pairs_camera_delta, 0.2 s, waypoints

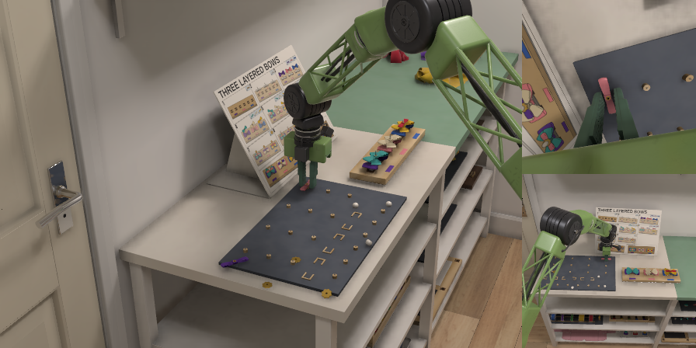R 120 33 1924, 3 89 45, 89 19 -42, 18. Base. Camera 910, -3 -89 -45

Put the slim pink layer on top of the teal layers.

grip=-18 | base forward=+0 left=+0 turn_left=+0.0
